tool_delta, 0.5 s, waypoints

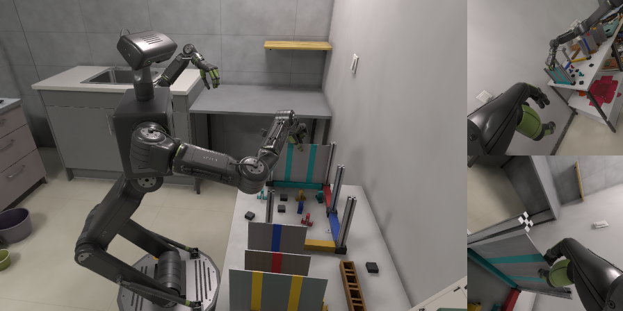R 277 595 1092, 48 88 -1, 12 -5 99, 0, tips 15 39 124, 24 52 125, 6 53 125, -10 44 56, -21 40 53. L -113 457 1498, 26 94 -23, -70 35 62, 36, tips 15 -21 124, 24 -73 125, 6 -73 126, -10 -41 66, -22 -39 60. Base. Camera 793, 0 50 87, 100 0 0

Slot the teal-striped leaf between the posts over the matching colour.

R490502482500500500515t500489500i500512500m500512500r500498503l499500502 L500500500500500500499t500500500i500500500m500500500r500500500l500500500 B500500500
